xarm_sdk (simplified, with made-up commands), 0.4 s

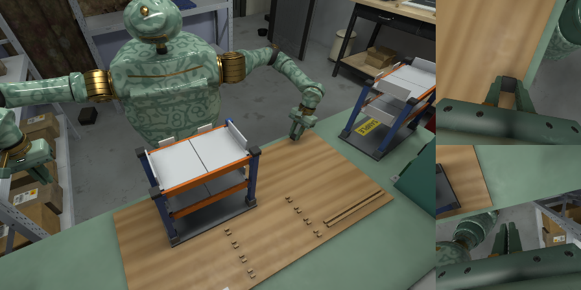R 392 -379 292, 0 0 -100, 25 -97 0, 4. L 176 513 55, 13 -27 -95, -91 -42 -1, 26. Base. Camera 883 43 813, -69 11 -71, 20 98 -5
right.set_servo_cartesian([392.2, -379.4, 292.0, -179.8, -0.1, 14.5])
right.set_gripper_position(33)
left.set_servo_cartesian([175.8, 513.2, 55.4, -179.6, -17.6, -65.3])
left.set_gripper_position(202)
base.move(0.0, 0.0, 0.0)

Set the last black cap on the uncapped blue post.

right.set_servo_cartesian([392.4, -379.8, 291.8, -179.8, -0.2, 14.5])
right.set_gripper_position(55)
left.set_servo_cartesian([195.9, 456.5, 148.4, -179.6, -17.8, -86.2])
left.set_gripper_position(2)
